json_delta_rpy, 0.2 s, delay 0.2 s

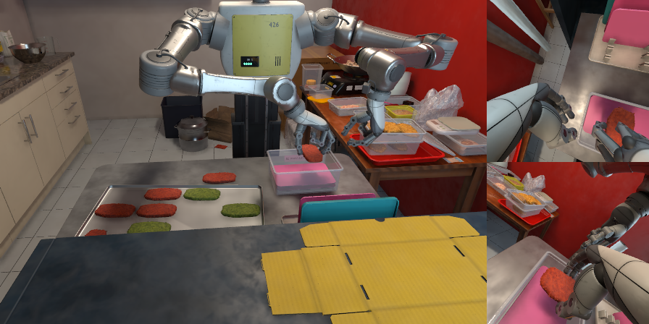R 464 130 121, 0 2 -100, -4 100 2, 56, tips 13 14 134, 26 86 135, 7 86 135, -11 45 61. L 465 245 162, -44 -57 -69, -38 -58 72, 17, tips 16 -34 134, 25 -67 135, 7 -67 135, -11 -43 71. Base. Camera 1420 -132 614, -87 4 -48, 5 100 -1

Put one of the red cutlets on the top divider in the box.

{"right": {"position": {"x": -1.7, "y": -0.4, "z": -17.5}, "rotation": {"roll": 0.2, "pitch": 0.5, "yaw": 0.5}, "grip": 0.40}}
